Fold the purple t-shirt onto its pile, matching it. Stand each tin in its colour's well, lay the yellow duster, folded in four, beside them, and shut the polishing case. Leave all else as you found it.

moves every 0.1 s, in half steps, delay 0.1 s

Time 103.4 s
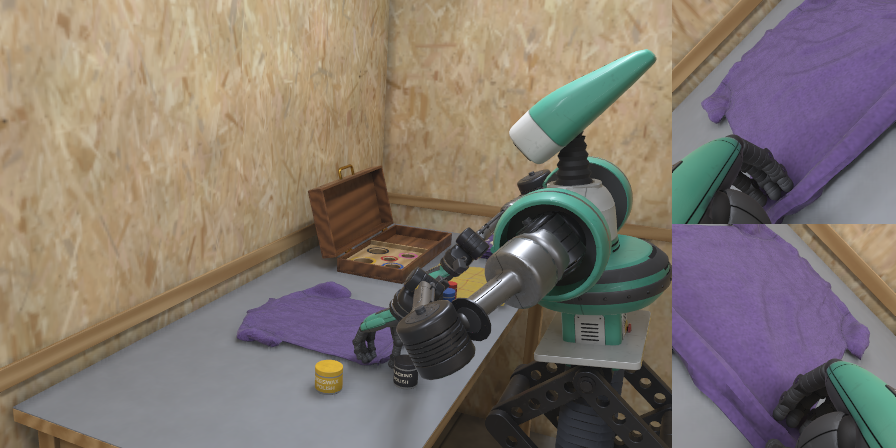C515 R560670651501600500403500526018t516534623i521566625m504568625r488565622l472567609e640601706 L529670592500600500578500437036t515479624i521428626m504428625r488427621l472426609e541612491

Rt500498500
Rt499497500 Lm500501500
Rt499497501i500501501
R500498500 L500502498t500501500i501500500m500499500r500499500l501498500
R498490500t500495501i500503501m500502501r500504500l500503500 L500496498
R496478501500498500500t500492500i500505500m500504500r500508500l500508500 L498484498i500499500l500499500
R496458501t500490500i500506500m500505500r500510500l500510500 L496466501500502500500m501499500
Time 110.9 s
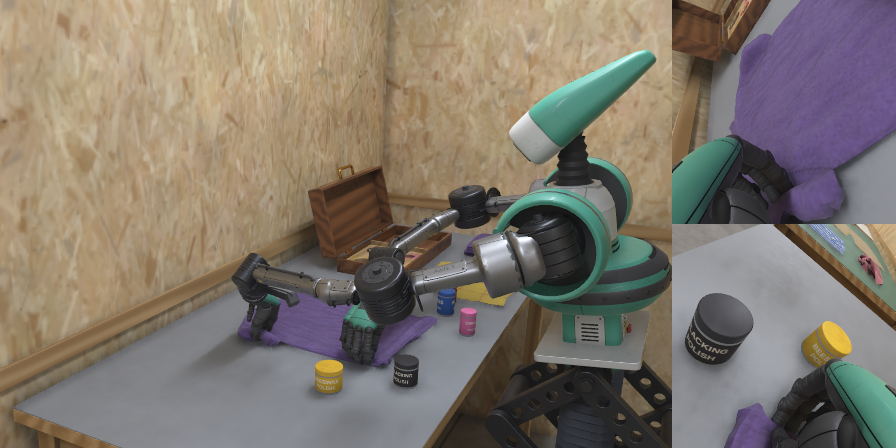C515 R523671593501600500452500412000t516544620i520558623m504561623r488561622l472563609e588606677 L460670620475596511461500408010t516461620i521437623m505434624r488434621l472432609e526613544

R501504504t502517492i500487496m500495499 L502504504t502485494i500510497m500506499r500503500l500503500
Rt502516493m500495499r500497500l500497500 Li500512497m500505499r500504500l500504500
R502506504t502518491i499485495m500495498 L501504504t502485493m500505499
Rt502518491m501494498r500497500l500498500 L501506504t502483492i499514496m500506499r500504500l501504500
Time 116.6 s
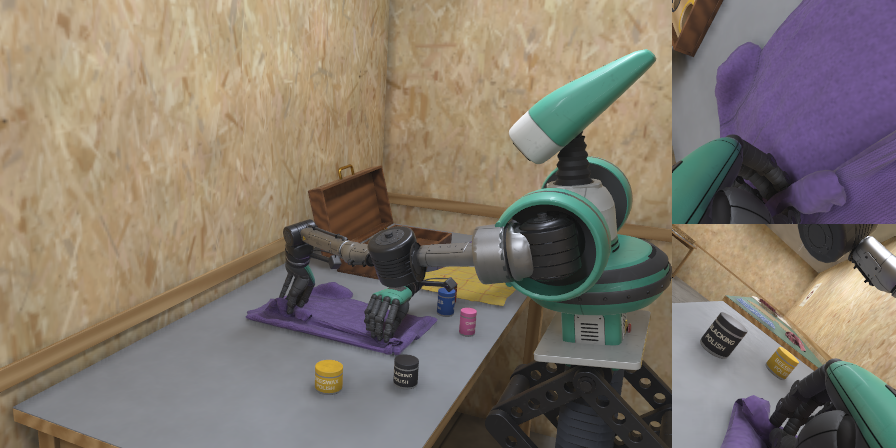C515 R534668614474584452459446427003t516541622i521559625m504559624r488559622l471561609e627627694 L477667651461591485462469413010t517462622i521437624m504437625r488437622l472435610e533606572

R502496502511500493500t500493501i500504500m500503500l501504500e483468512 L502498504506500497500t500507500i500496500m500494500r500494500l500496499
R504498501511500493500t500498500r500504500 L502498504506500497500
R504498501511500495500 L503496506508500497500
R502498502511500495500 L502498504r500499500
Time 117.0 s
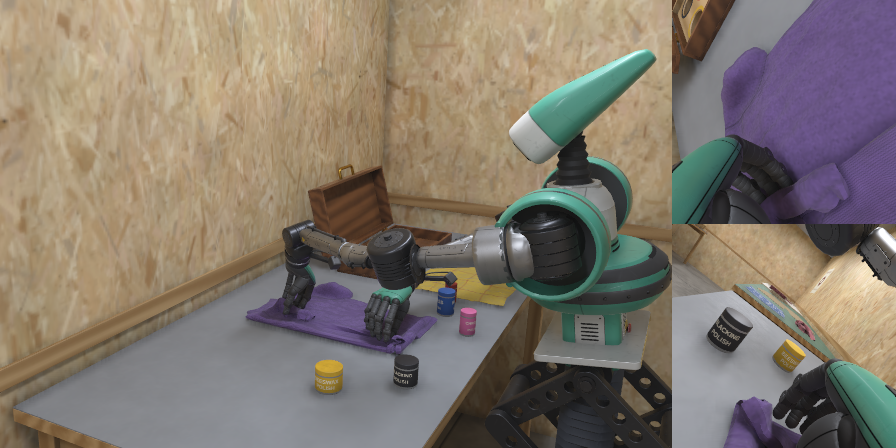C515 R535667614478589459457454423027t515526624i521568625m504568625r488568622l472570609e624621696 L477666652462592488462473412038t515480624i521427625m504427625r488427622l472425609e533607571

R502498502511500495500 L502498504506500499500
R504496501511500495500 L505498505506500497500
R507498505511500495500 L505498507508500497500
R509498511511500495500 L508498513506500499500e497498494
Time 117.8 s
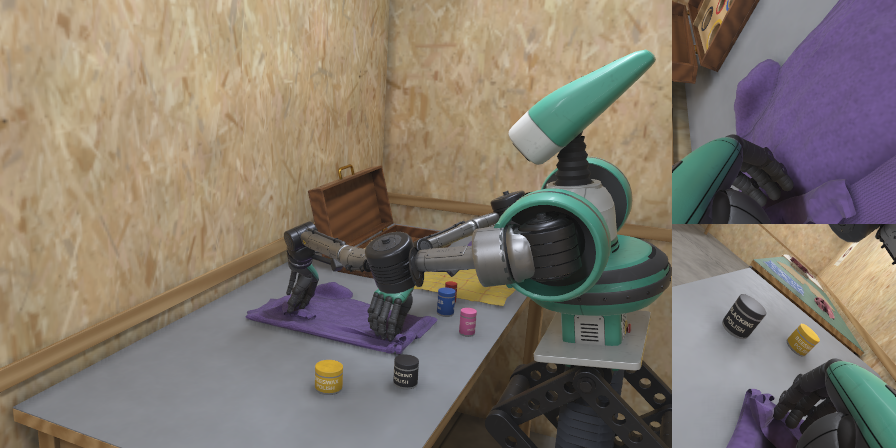C515 R538667618485596474453470417027t515526624i521568625m504568625r488568622l473570609e621613699 L480666656465594497461482410038t515480624i521427625m504427625r488426622l472425609e532608569

R511500511509500495500 L510500515506500499500
R511498511511500495500 L508500515506500499500
R511498511511500495500e497478504 L508498517508500499500
R511498511509500495500 L510496513
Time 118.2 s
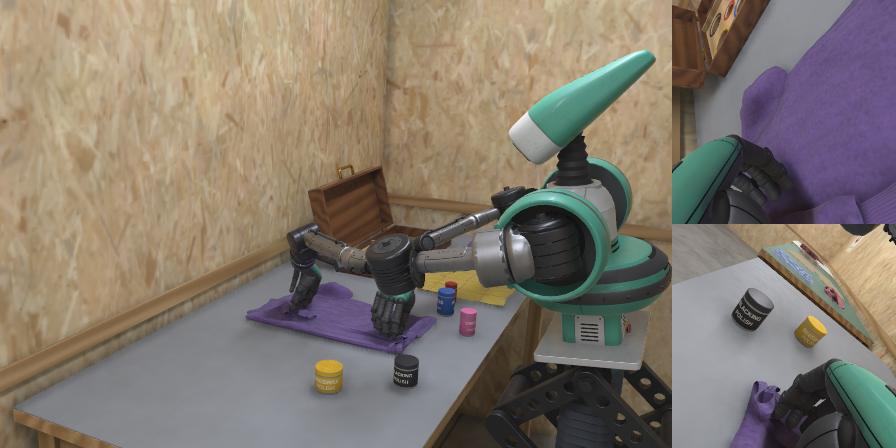C515 R540667620489598481452478415027t515526624i521568625m504568625r488568622l473570609e621610700 L482666659465594501461486409038t515480624i521427625m504427625r488426622l472425609e532609569

R509484511511502493500 L509480505506502499500
R505468511513504492500 L506468499508500499500
R501458510513504492500 L503458496508500497500
R502458512511504493500 L505458495506500497500
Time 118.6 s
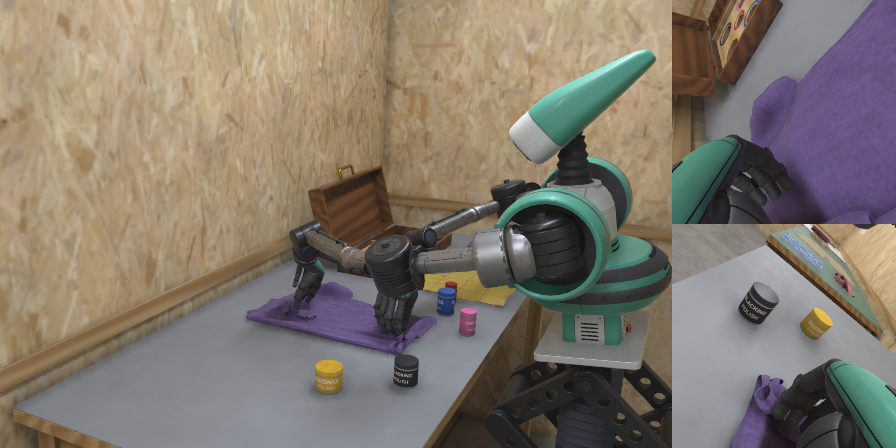C515 R542666623493599488451486414027t515526624i521568625m504568625r488568622l473570609e620605701 L483664661465594505461490409038t515480624i521427625m504427625r488426622l472425609e531609566

R504456518509506495500 L505458493506500497500
R506452528508508497500 L507460489506500497500
R508450529506510497500 L506458487506500497500
R508450531505510495500 L508458487
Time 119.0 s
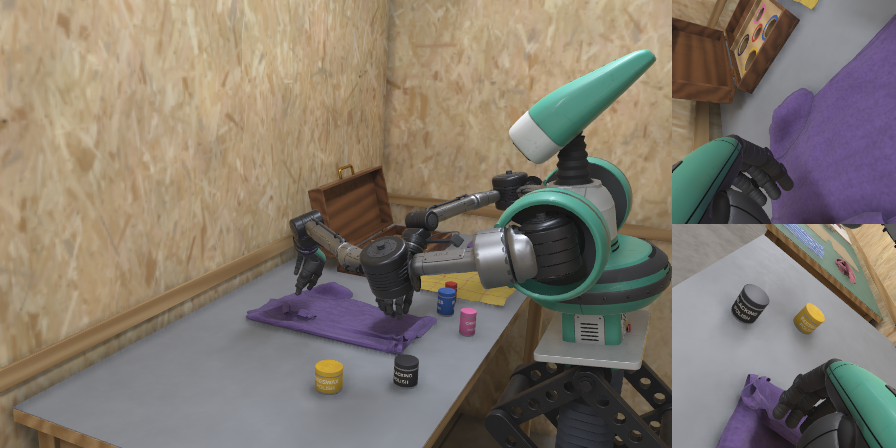C515 R543655627497600496446496416027t515526624i521568625m504568625r488568622l473570609e621600702 L484654659467594509461496408038t515480624i521427625m504427625r488426622l472425609e529608561

R508450529505510495500e515468508 L506460487504500498500
R506454530505508495500 L506462487504500498500
R504472518 L505476491
R501488506
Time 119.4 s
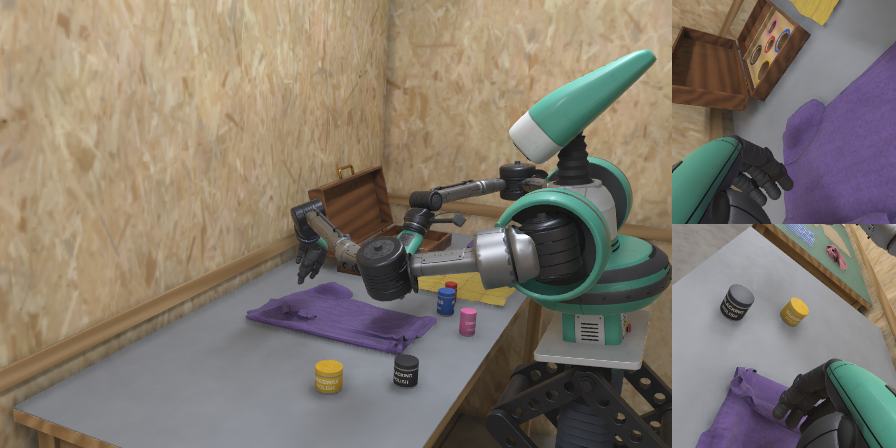C515 R545645634500600500440500420027t515526624i521568625m504568625r488568622l473570609e625594704 L486646657469594512461499408038t515480624i521427625m504427625r488426622l472425609e526607556

hold
hold
R503498508500502500500t500497500i500503500m500503500r500503500l500503500 L501498496t500498500i500503500m500503500r500503500l501504500
R506496517t500495500i500505500m500505500r500506500l500506500 L505496489500500498500t500496500i500505500m500505500r500505500l501506500
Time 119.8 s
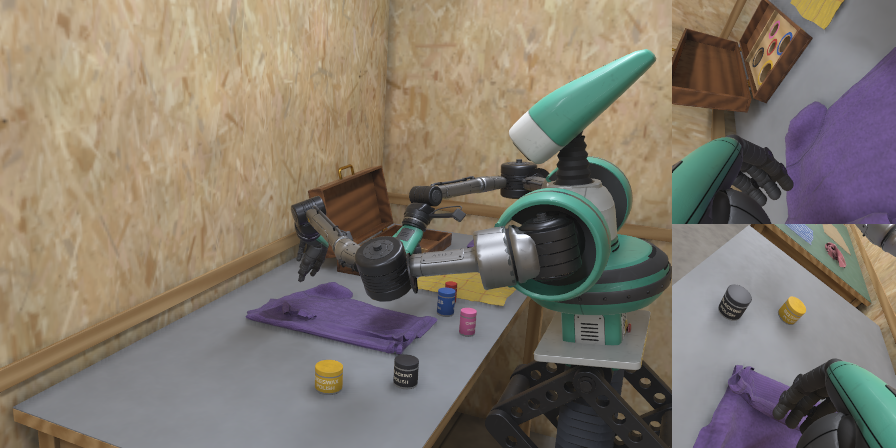C515 R545644635501600501440501420027t515526624i521568625m504568625r488568622l473570609e625593704 L486645657469594512461499408038t515480624i521427625m504427625r488426622l472425609e526607555

R511494535500502502500t500495500l500505500 L511494476499500496500t500496500m500505500r500505500
R515490551 L516492466497500494500t500496500i500504500m500504500r500504500l500503500e491498463
R520486564502502502500 L518490455497500494500t500497500e490496453
R521484572502502502500 L520486451497500492500t500501500i500501500m500501500
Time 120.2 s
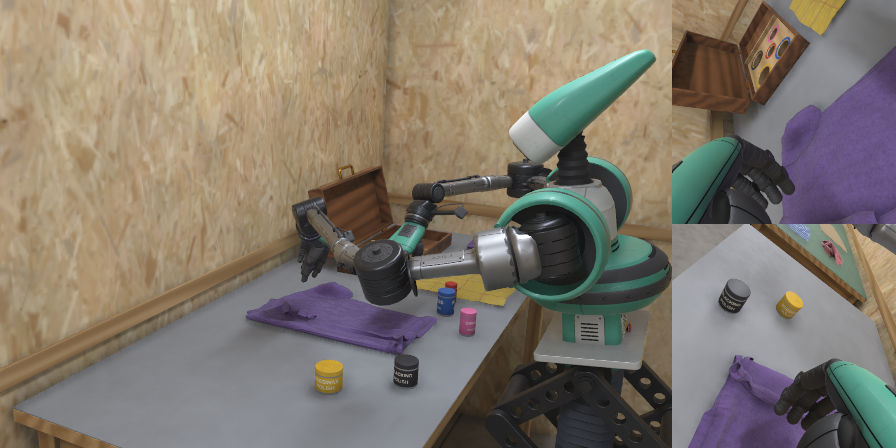C515 R547643641500600501439500421036t515521624i521572625m504573625r488574622l473575609e631593706 L488644652471595512461499408029t515476624i521432625m504432625r488432622l473431609e525607551

R520486574502502502500 L526488450497500490500t500494499i500503499m500502499
R513488573502502502500 L530490452495500491500t500499500i500501500m500501500
R501490570504502503500 L538494453495500491500t500497500i500502500m500501500
R491492568504500503500 L545494456497500490500t500492498i500504499m500502499
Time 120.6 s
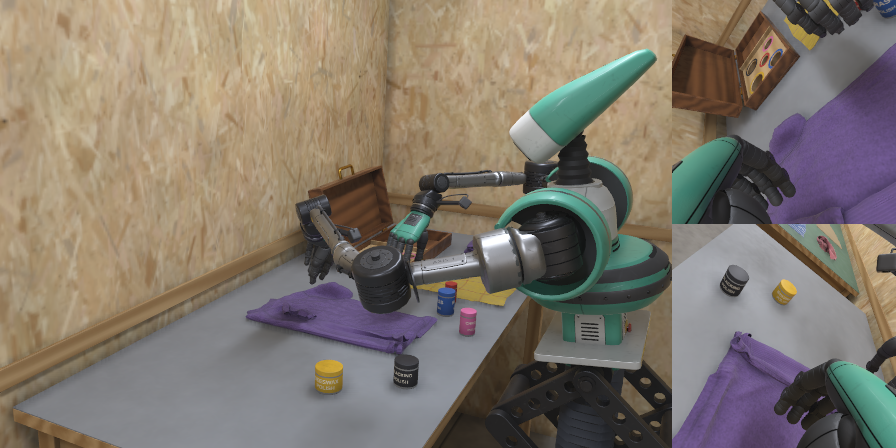C515 R551640656498600502438500422037t515521624i521573625m504573625r488574622l473575609e642592707 L493642642476597509461499408023t515472624i521435625m504434625r488433622l473431609e524607540

R480494561504500503500 L555498459496502488500t500499500i499500500m501500500
R469498558505498505500 L562498462495502489500t500502501i500498501m500499501
R463500557505498507500e482496500 L568502463495502489500i500497501m500498501e503500457
R459500556505498507500 L572502465495502489500
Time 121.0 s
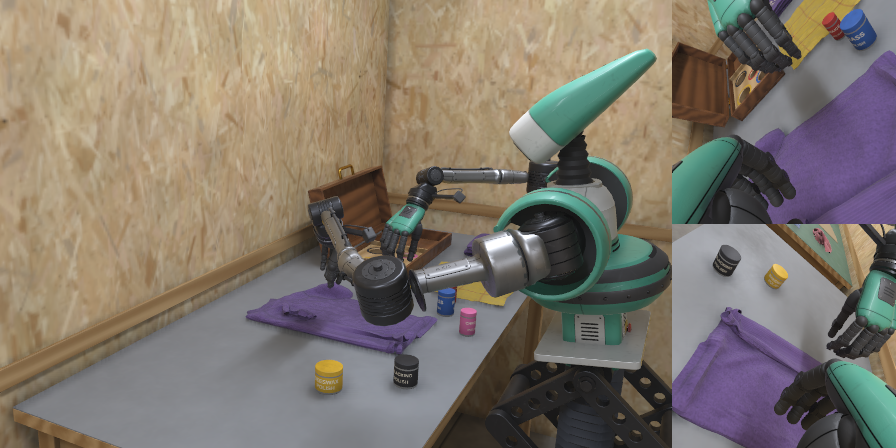C515 R547639669495600505438501422037t515521624i521573625m504573625r488574622l473575609e643592707 L504641633483598507460500408020t515470624i521435625m505435625r488433622l473431609e524609531

R456500552505498505500 L573504471495500489500
R454502548505496505500 L572502481495500489500
R449506543505496507500 L570506493495502491500
R445510539505496507500 L571508505497502490500
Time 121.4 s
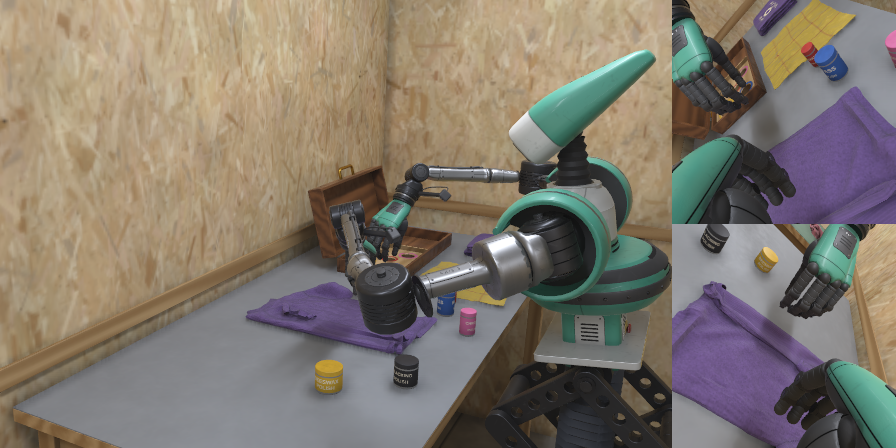C515 R538639681491599508440501420037t515521624i521573625m504573625r488574622l473575609e637592707 L519642627490599504460499409024t515473625i521434625m504433625r488433622l473431609e525609523

R440514534507496507500 L571512519497502490500
R437516528507494507500 L570512529497502492500
R437518524505494507500e441506483 L569514536497502494500
R438520522505494507500e445504481 L568516540497500494500
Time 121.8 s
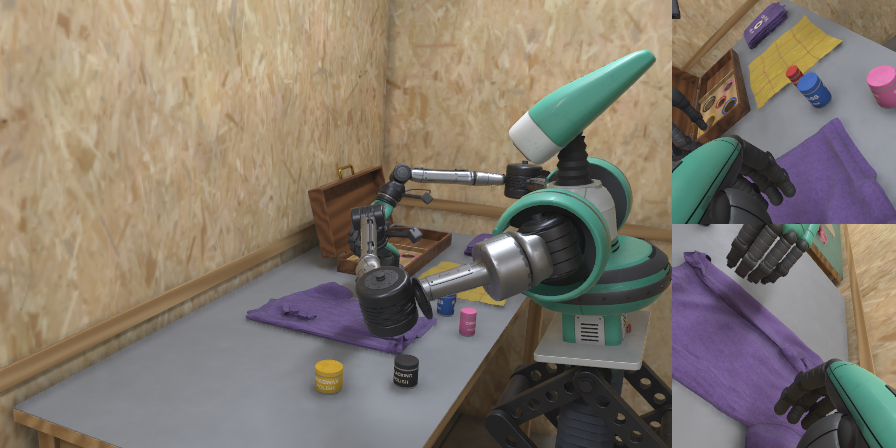C515 R527641688486598511442501419037t515521624i521573625m504573625r488574622l473575609e627595705 L532644629496600501458499409024t515473625i521434625m504433625r488433622l473431609e525611527

R442522520505496507500 L564520544497500494500
R450526517505496507500 L559524549
R455528514505496505500 L553526554500502498500
R461530511505496505500 L548528556e505510558
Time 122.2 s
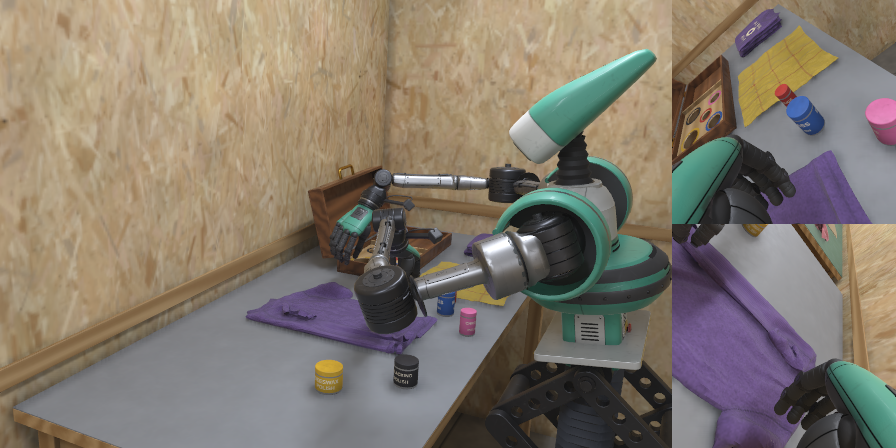C515 R513647693481597513446501416037t515521624i521573625m504573625r488574622l473575609e616597701 L548649639499600499458499409024t515473625i521434625m504433625r488433622l473431609e526614537

R467528506503496506500 L541528551
R474524505 L532524544
R482516502500498502500 L524516533
R490510501 L515510520
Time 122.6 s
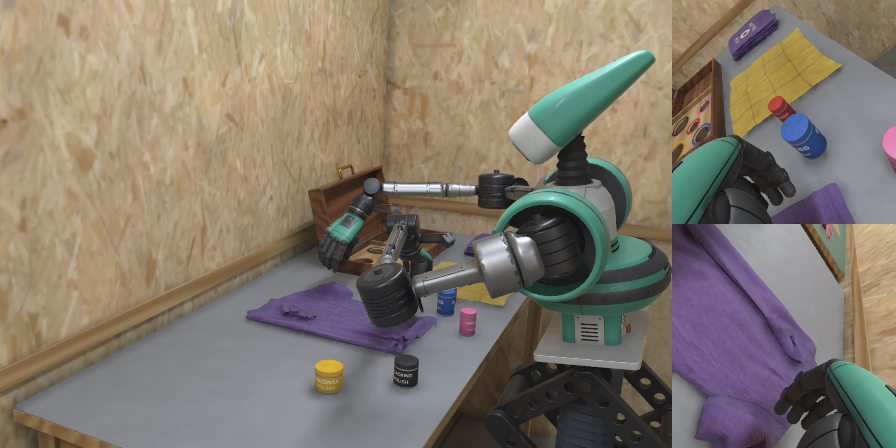C515 R506653695478596514448501415037t515521624i521573625m504573625r488574622l473575609e608600697 L556654650500600499457499410024t515473625i521434625m504433625r488433622l473431609e528616548

R496504501 L507504507
L502500502
hold
hold
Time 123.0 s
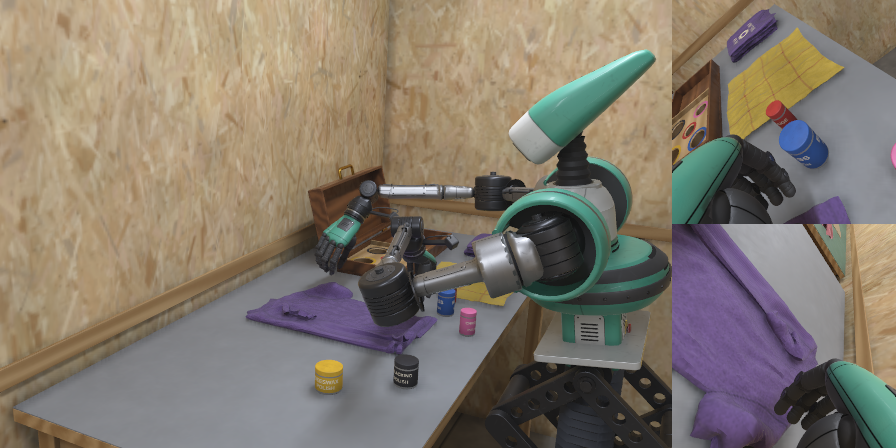C515 R504654695477596514448500414037t515521624i521573625m504573625r488574622l473575609e607600695 L558656652500600499457499410024t515473625i521434625m504433625r488433622l473431609e528617550

hold
R500504500 L500504500
R500510500 L500510500
R498520498 L502520500
R498528496 L502528498
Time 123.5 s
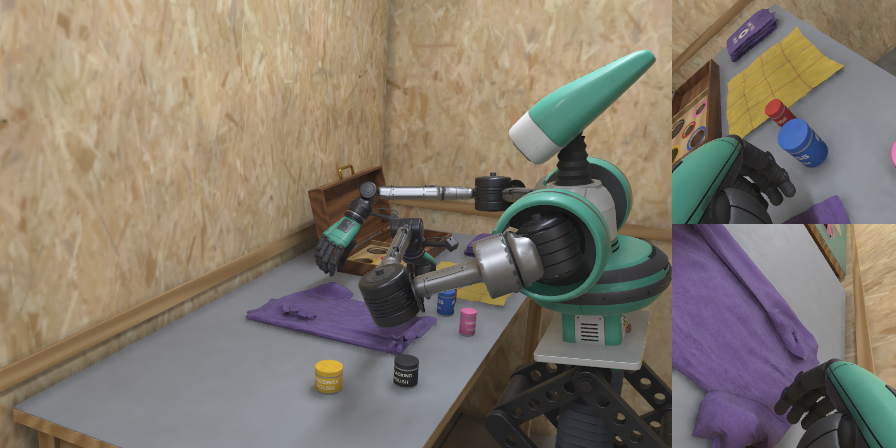C515 R504655695477596514448501414037t515521624i521573625m504573625r488574622l473575609e606601695 L558657652500600499457499410024t515473625i521434625m504433625r488433622l473431609e529618550

R498538496 L502536498
R496540499 L502540498
R496540497 L502538500
R498534496e493508493 L502532500
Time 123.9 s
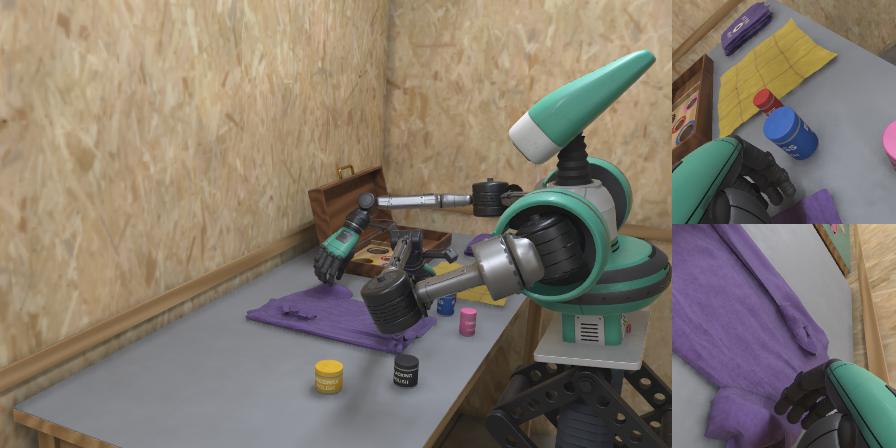C515 R503663694477596514448500414037t515521624i521573625m504573625r488574622l473575609e605604694 L559665652500600499457499410024t515473625i521434625m504433625r488433622l473431609e530621550

R500524498 L502524498
R498512500502500502500 L502514498
R500506498 L500506498
hold
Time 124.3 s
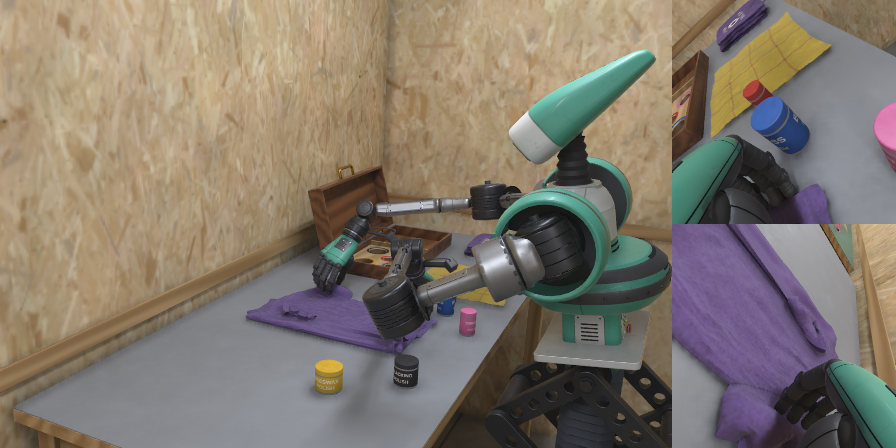C515 R503667694477596515448501414037t515521624i521573625m504573625r488574622l473575609e604606692 L559669652500600499457499410024t515473625i521434625m504433625r488433622l473431609e531623549

L500500500
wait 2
R500502500 L500502500
R498504502 L500504500
R498506500 L500504500
R498504500 L500504500t499500500
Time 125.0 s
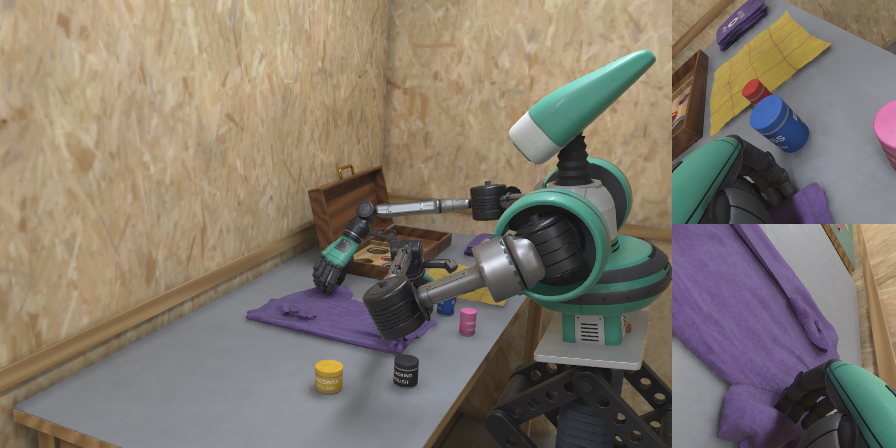C515 R503668694477596515448501414037t515521624i521573625m504573625r488574622l473575609e604606692 L559670652500600499457499410024t515473625i521434625m504433625r488433622l473431609e531623549

R500504500 L500506500
R498504502
R498506502 L500504500500500498500
R498506502
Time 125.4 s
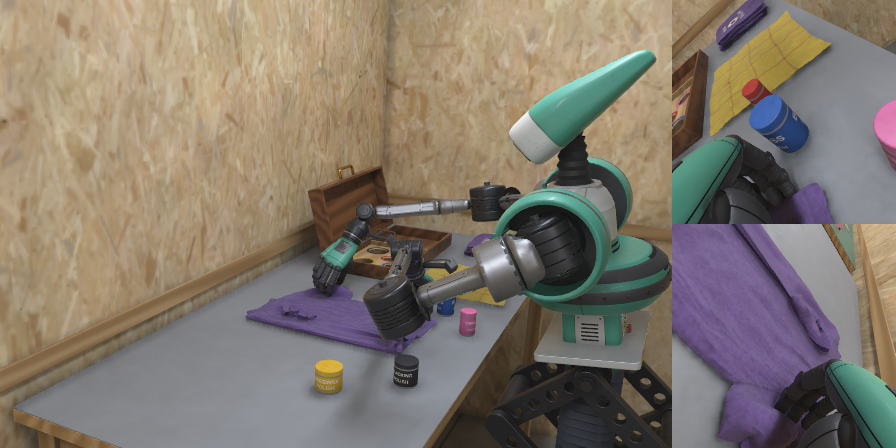C515 R503669694477596515448501414037t515521624i521573625m504573625r488574622l473575609e603607692 L559670652500600499457499410024t515473624i521434625m504433625r488433622l473431609e531623549

R498506502
R500508502i500501500 L500506500
hold
R500506500t500502500i500499500m500498500r500497500l500498500 Lt500499500r500502500l500502500
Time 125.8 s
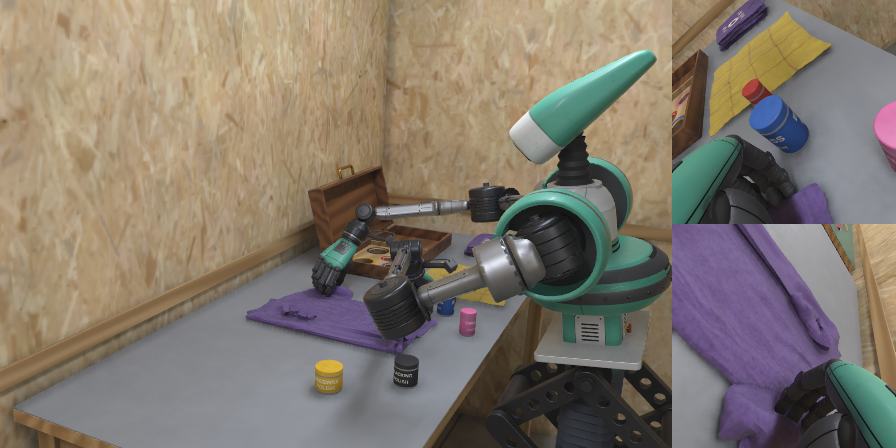C515 R502670694476596515448500414037t515521624i521572625m504573625r488574622l473575609e603607691 L559670652500600499457499410024t515473625i521434625m504433625r488433622l473431609e531623549

Rt501505500m500499500r500494500l500494500 L500504498t501495499i500503500m500502500r500507500l500506500
R498506498t500502500m500498500r500498500l500499500 Lt501489498i500505499m500503499r500506500l500506500
R498506498t500503500i500497500m500497500r500498500l500498500 L498506498t502483495i500509497m500505498
R498506496t500506499i500498500m500498500r500497500l500497500 L498504498t502478492i500511496m500506497r500502500l500503500
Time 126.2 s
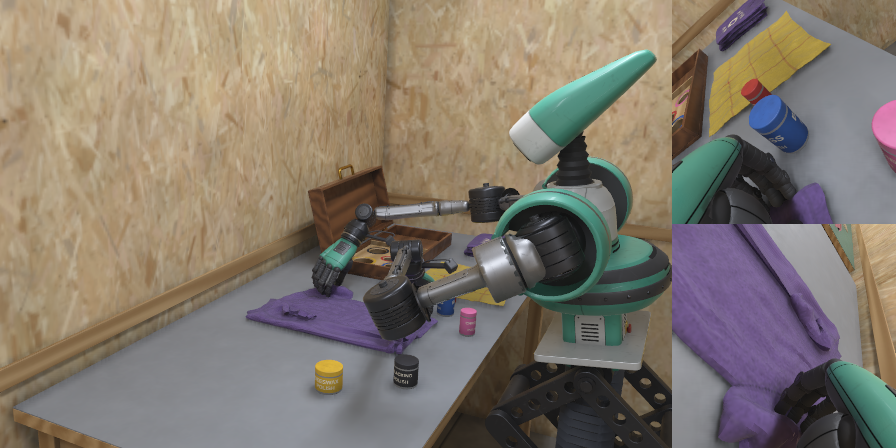C515 R502670694476596515448500414032t515524624i521571625m504571625r488570622l473572609e603607691 L559670652500600499457499410015t515467623i521438625m504436625r488439622l473437609e531623549

Rt501519495i500492499m500495499 L498504498m500505498r500502500
R500506498t503530489i500486496m500492497r500496500l500496500 L500502498t502487495i499508498m500504499
R500508498t503528489i499485496m500491497r500497500l500497500 L500502498t502485494i499510497m500504500l500501500
R498506496i499488497m500492498r500496500l500496500 L498502498t502484492i499512496m500505499r500502500l500502500
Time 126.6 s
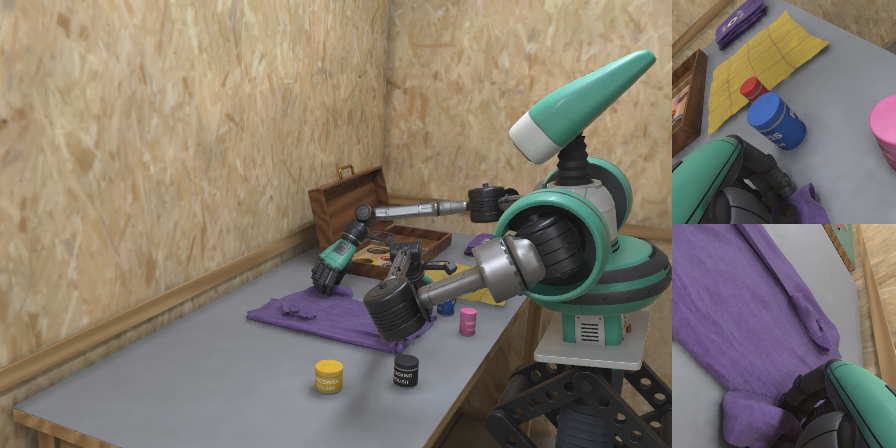C515 R502670693476596515448500414004t516544619i521562623m504564623r488566622l472568610e602607691 L559671651501600499457499410000t516456620i521442624m504440623r488441622l473439609e531624548

R498504496t502514494l500496500 L498504498t503482492i500513496m500506499r500503500l500503500
R498506496i500488497m500493499r500497500l500496500 Li500514495
R498506496t503516493i500487496m501492498r500496500l500497500 L498504496m500506498r500502500l500502500
R498508496t503517492i500487496l500497500 L498506496t502481491i499515495m500506498r500503500l500502500
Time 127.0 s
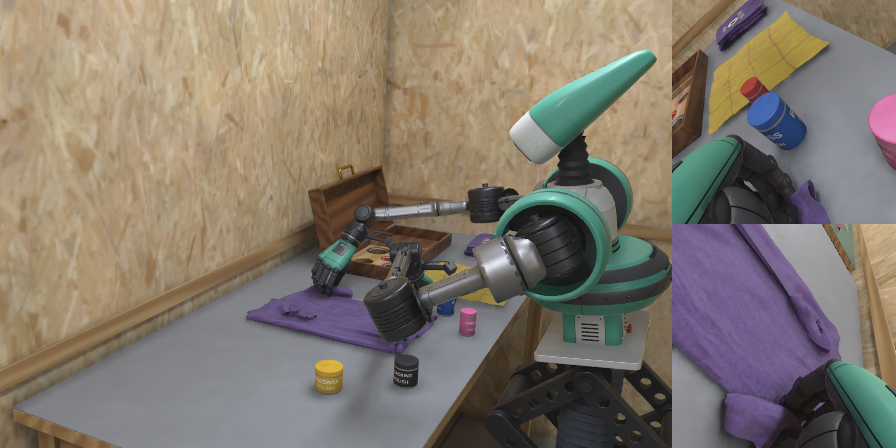C515 R501670693476596515448501414002t516545619i520561624m504563624r488563622l472564610e602607690 L558670651501600499457500410000t516455621i521442624m504442624r488443622l472441609e531624548

R497508494t503518491i500486495m501492497r500497500 L498506496l500502500
Rt503519491m500491497r500498500l500498500 L498506496t502480490i498516494m501507498
R499508494 Lt503478489i498517493m501508498r500501500l500502500
R499508494r500499500l500498500 L496506497t503477488i498518493m501508497r500501500
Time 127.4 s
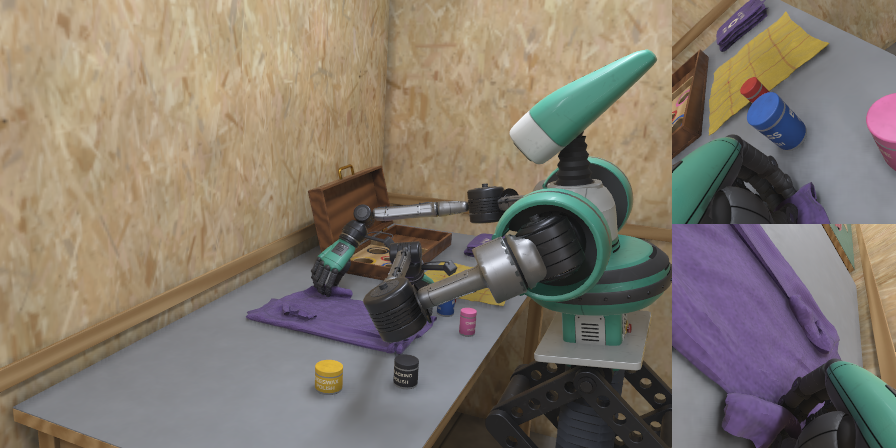C515 R501670692476596515448500415002t516544620i521561624m504561625r488559622l472561610e602607690 L558670651501600500457500410000t516455621i521442625m504443624r488446622l472444609e531624548

Rt503520491i499485495m500491496r500498500 L496506497
Lr500502500l500501500
Lt503476488m500508497l500501500
Rt503520490i499483494m501490496l500499500 Li500519492
Rt503521490r500499500
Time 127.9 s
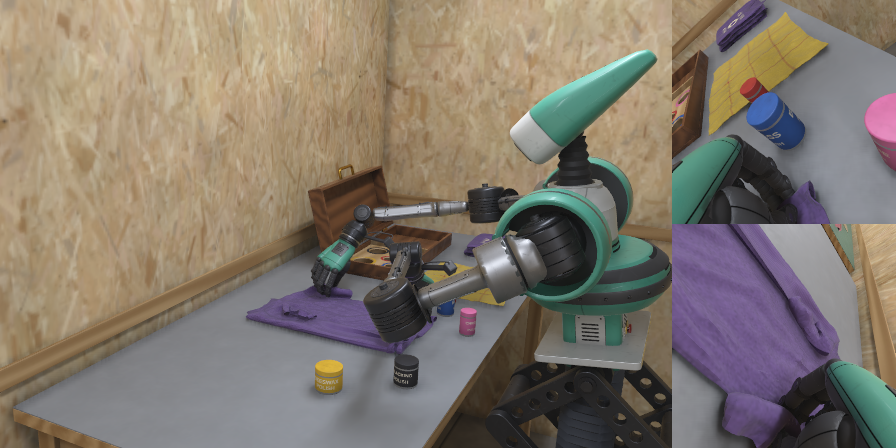C515 R501670691476596515448500415002t516545620i521561625m503561625r488557622l472559610e602607690 L558670650501600500457500410000t515455621i520442625m504444624r488448622l472446609e531624547

Lr500501500l500501500
Rm501490496l500499500 Lt503476487m501508496
Rr500499500
Ri500482493m500489495
Rt503522489 Lt502475487
hold
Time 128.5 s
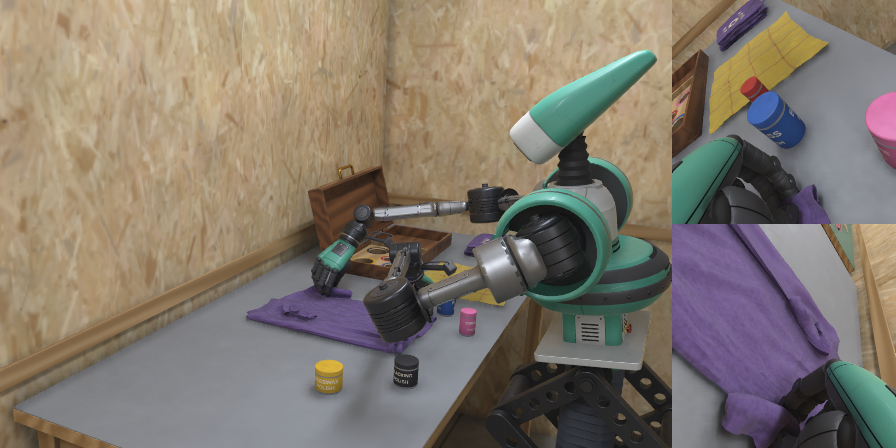C515 R501670691476596515448500414002t516545621i520561625m505561626r488556622l472558610e602607690 L558670650501600500457500410000t517455622i525443625m504444624r488449622l472447609e531624547

R500506500 L498504498500500500500
R500498498502500498500 L498502496502500500500
R499488496505500495500r500499499l500499500 L498496496506500497500
R497478492 L497490494508498497500m500509496
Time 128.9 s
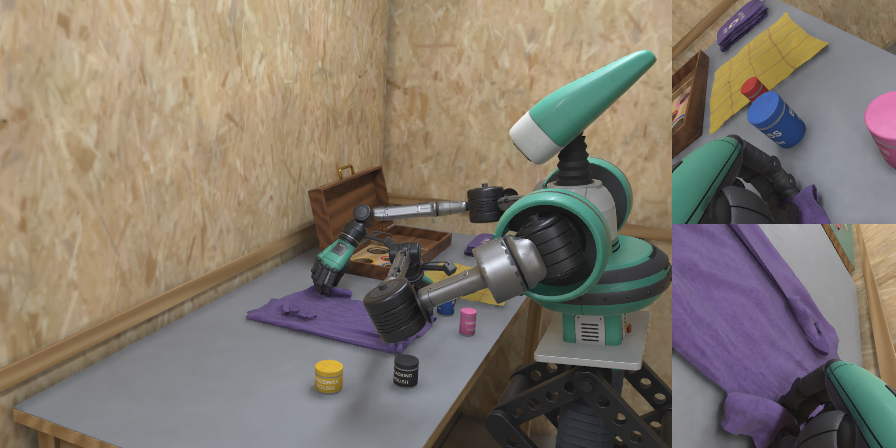C515 R501670691476596515448501415001t516545621i522562625m503561626r488556622l472557609e602607690 L558670650501600500457501410000t517455622i525443625m505444625r488449622l472447609e531624547

R495468489506500497500 L497486494509498495500l500501500
R494466485508498497500 L497484492511500495500
R489464479508498497500 L495484489511500495500i495518493r500501500
R486468472507500495500m501489496 L492484487513500494500
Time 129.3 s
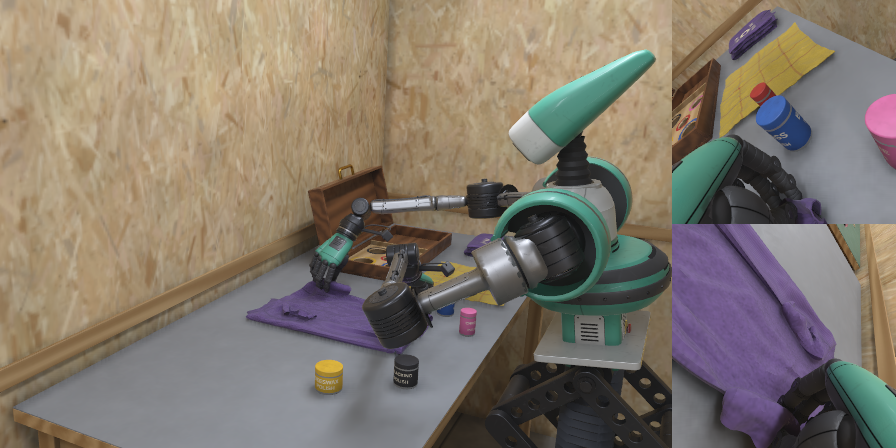C515 R500664689479596519448506414001t516545621i522562625m503561625r488555621l472556609e601604691 L557668649504600507458508410000t516453621i525444625m504444624r488449622l472447609e531625542

R484468466507500495500 L492484485513500494500
R483470460509500495500 L492486481513500494500t504476487i496518492m501509497
R480472456510500497500t502523488i498481493m501489495r500499500 L489488477513500494500t504475487l500501500
R478478452510500497500e473476479 L489490477515500492500i498519492
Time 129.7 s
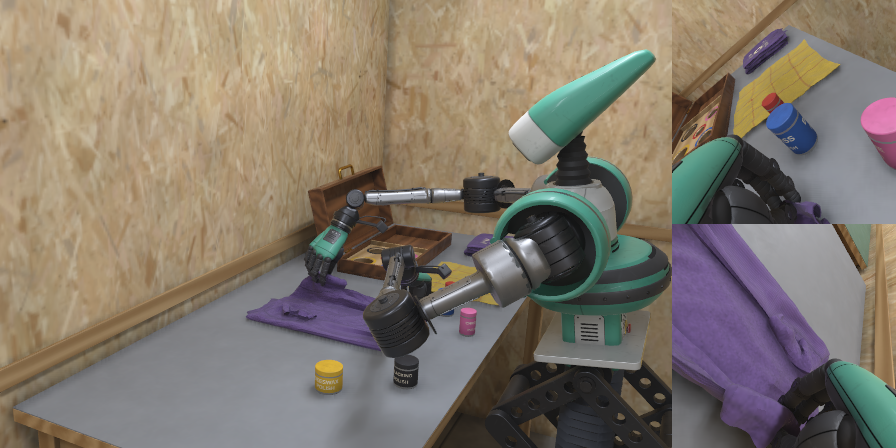C515 R497658683482595525449513415001t517545621i522562625m504560626r488555621l472556609e597600689 L556665647508598516458518411000t514454622i521444626m504445624r488450622l472448609e531626535

R476484451508500497500i499480493l500499500 L489494477515500492500r500501500
R475492449507500495500 L489496477515500492500
R478500450509500495500 L489498477513500494500i504520491m500511494
R480506452510498497500m501489495r500499500 L489502477513500494500
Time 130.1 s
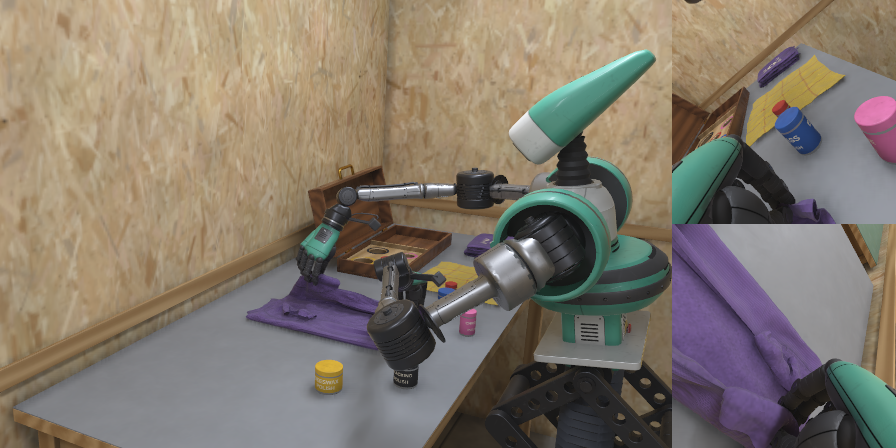C515 R492654675484594530449518416001t516544621i521561626m504560626r488554621l472556610e591596684 L554663643512596525459528413000t510454622i516443626m504443626r487450622l472449609e533627526

R480512456510500497500 L489506479513500494500
R483518462508500497500t502524487 L492510483513500492500
R486522468508500497500 L492510485513500492500
R489526473508500497500 L492512487513500494500
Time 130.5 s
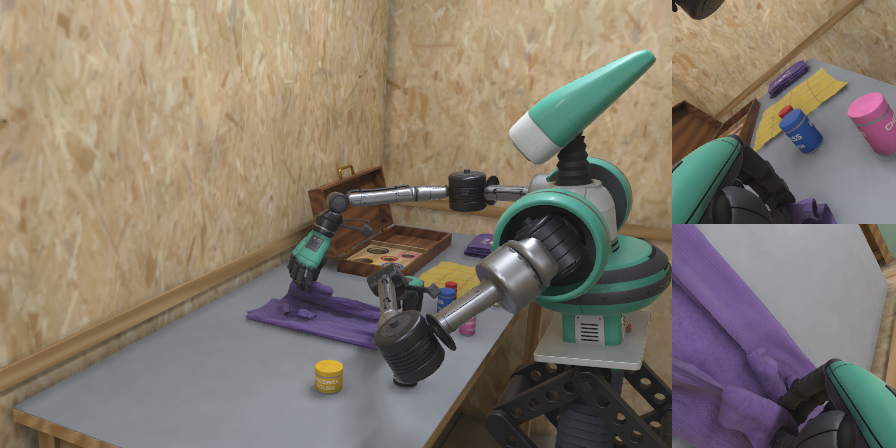C515 R488656665487592536450526417001t517544622i522561626m505559626r487553621l472555609e585596676 L552663639516592535461538416000t510454621i517443626m503443626r487450622l472449609e535629519

R491526479508500497500 L495512491511498495500
R494526485506500497500 L497514492509498495500
R497526490506498497500 L497512494510500497500
R497524494506498497500t502525487 L499512496510500497500
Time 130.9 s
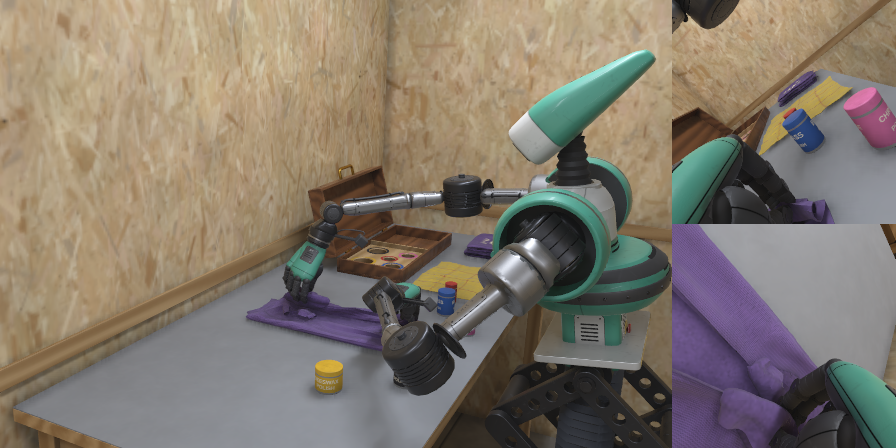C515 R486662660490590541451531419001t517544622i522561626m505559626r488553621l472555609e582598670 L550666636520588543464548420000t510454621i517443626m503443626r487450622l472449609e539632515

R499520496504500498500 L500510498508500497500
R500510500m500489495l501499500
Ri498480492
hold
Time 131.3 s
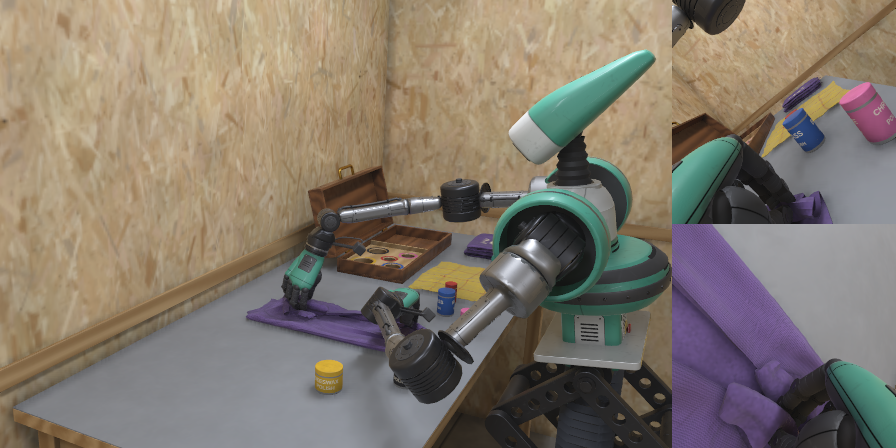C515 R485666659491590544452534419001t517544622i522561626m505559626r488553621l472555609e580600667 L550668636522585548464553423000t510454621i517443626m503443626r487450622l472449609e542634513

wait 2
L499500496498500500500
R500500498 L497500492496500501500e491486495
R500500498498500500500 L495498491494500503500e491484493
R500500498498500502500i496481492 L495498491494500503500m502511495e493488495
